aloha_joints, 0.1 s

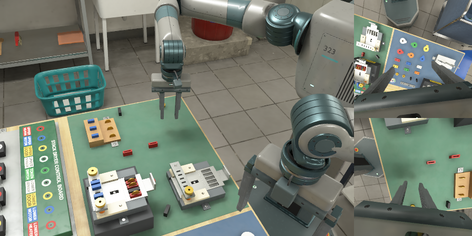R joints 65 84 -74 132 -98 85 2, 398 -434 75, 0 0 -100, 73 -69 0, 40. L joints 105 20 -89 76 102 -99 57, 682 92 294, 0 0 -100, 0 100 0, 128. Torso joints 736. Base. Camera 1069 154 845, -58 -48 -66, -67 74 5
[1.830, 0.347, -1.558, 1.322, 1.784, -1.726, 0.995, 1.00, 1.139, 1.459, -1.284, 2.306, -1.706, 1.492, 0.034, 0.31, 0.736, 0.000, 0.000, 0.000]

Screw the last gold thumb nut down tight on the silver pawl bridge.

[1.830, 0.347, -1.559, 1.321, 1.783, -1.726, 0.994, 1.00, 1.073, 1.657, -1.320, 2.301, -1.711, 1.359, -0.531, 0.31, 0.736, 0.000, 0.000, 0.000]
